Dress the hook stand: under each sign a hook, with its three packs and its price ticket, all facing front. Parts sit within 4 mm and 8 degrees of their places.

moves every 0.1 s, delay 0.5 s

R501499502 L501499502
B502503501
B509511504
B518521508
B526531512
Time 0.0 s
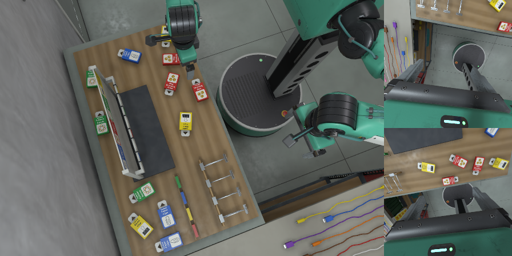C577 R492710353500600500467500594110e486667446 L573691287499600500467500594110e664646271

B531539514
B536545516
B538548518
B538547518
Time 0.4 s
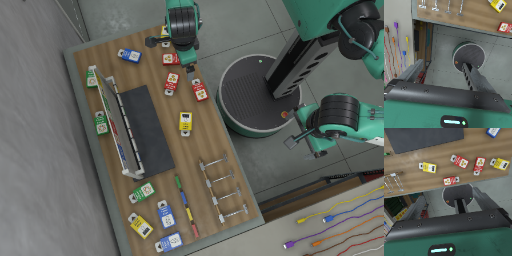C577 R492710350500600500466500594110e485667443 L573690285499600499466501594110e664646268

B535544516
B531539514
B526532512
B519523509
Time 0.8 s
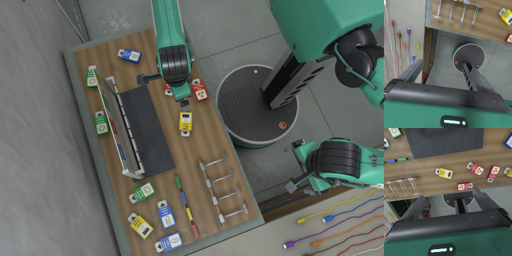C577 R487711321500600501462500592110e478667418 L571691260499600500462500592110e663646251

B510512505
hold
hold
hold
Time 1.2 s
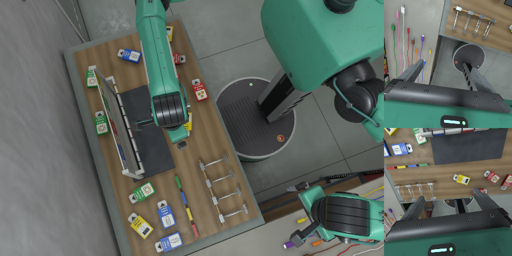C577 R484710292500600501458499591110e470667388 L571691235499600500457500590110e664646230

hold
hold
hold
hold
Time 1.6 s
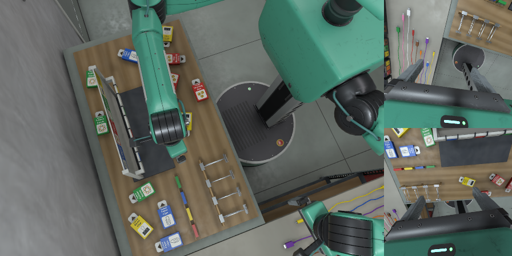C577 R484710286500600501456499590110e468667378 L572691229499600500456500590110e664645223

hold
hold
hold
R500501500 L501502500
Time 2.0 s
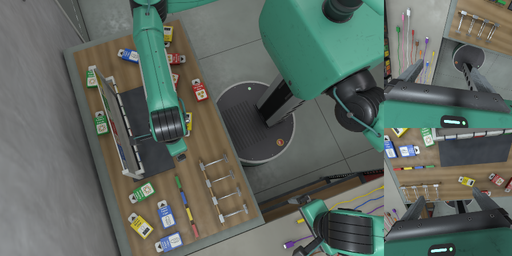C577 R484710285500600501456499590110e468667377 L571691229499600500456500590110e664646223

R501507500e501508498 L501507500e498508499
R501515501e501516498 L501514502e498516499
R501521502e500523499 L501520503e498522499
R500524502e500524499 L500524502e498524498
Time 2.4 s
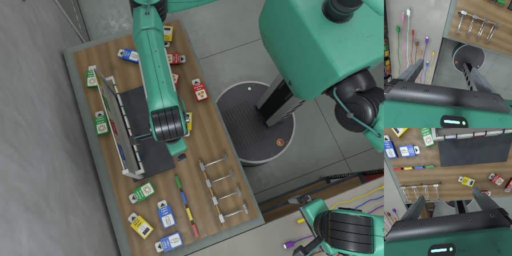C577 R484710286500600501456500590110e468667377 L572691230499600499456500590110e664646223

R500526502e500525499 L501526501e498525498
R501522502e500523499 L501522501e499523499
R501519502e501522498 L501519502e498521499
R501518502e501521498 L501519502e498521499
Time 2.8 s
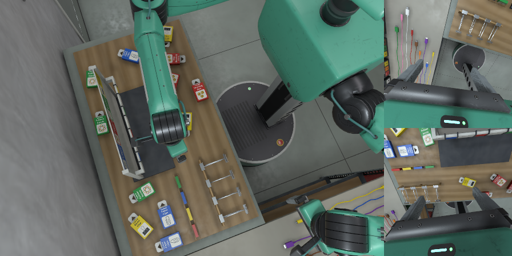C577 R484715286500600501456499590110e468670377 L572696229499600500456500590110e664649223

R500520502e501522498 L501520502e498522499
R500520502e501522498 L501520502e498522499
R501517502e501520498 L501516502e498521499
R501508501e501513498 L501508501e498514499
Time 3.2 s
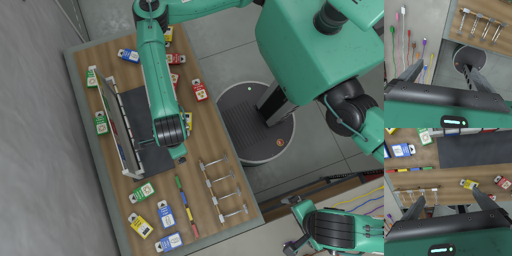C577 R484726286500600501456500590110e468681377 L571707229499600500456500590110e664659223

hold
L501499502
hold
hold
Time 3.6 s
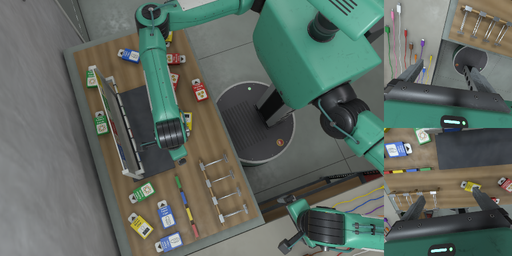C577 R484735286500600501456499590110e468690377 L572716230499600500456500590110e664669223

hold
L504506504500500501460
L506514506499501502460
L505524508498501505460
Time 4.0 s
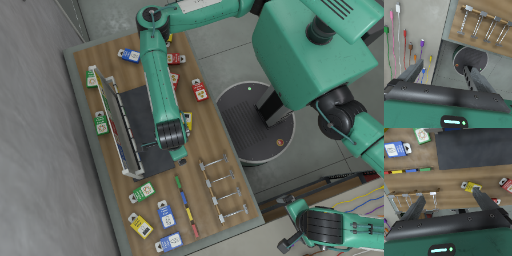C577 R484736286500600501456500590110e468693377 L572717230499600499456500590110e664672223

L501534508497502506460
L490544507496502508469
L479550504496502509500
L469552500497503509500
R500500501 L462552497496503509500
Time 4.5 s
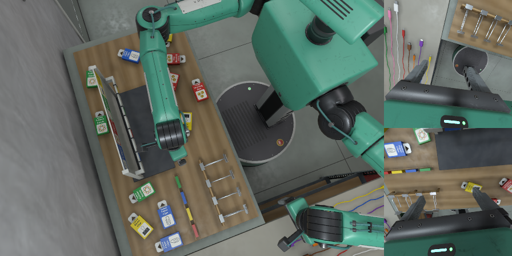C577 R484736286500600501456500590110e468693377 L573720230498600499457500590081e666673224

L459551496496502510500
L460549497496502510500
L464544497496502508500
L470538498496501507500
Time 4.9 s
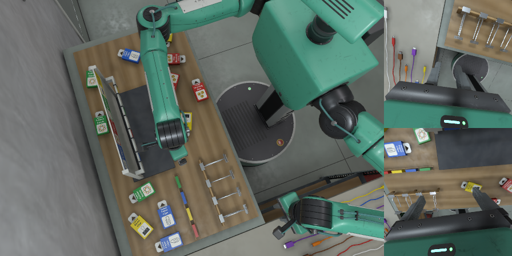C577 R484736286500600501456500590110e468693377 L568739233487599494459500591033e667677223

L478528498497501506500
L486517499498501504500
L494507500
hold
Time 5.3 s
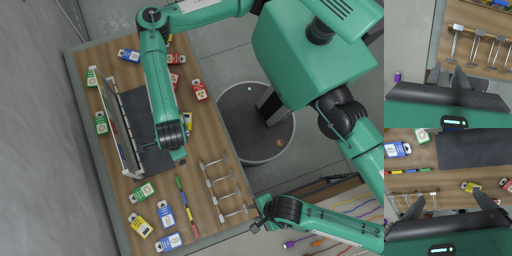C577 R484737286500600501456500590110e468693377 L551762230473596490463499593033e655699213

hold
hold
hold
hold
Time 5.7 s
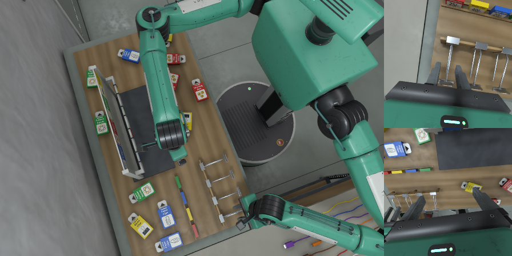C577 R484736286500600501456500590110e468693377 L541775229465593488465499594033e649715211

L501498501
hold
L500498502
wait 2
L498502500499500500500
L495505499
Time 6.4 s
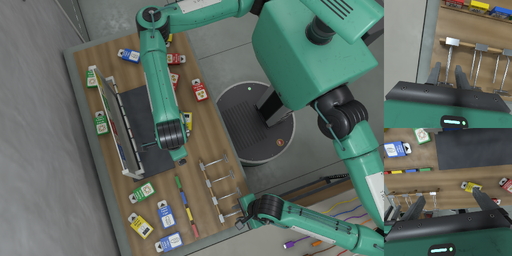C577 R484736286500600501456500590110e468693377 L540775229465593487465499594033e649715211

L493511498
L491515497
L492517498
L494515499
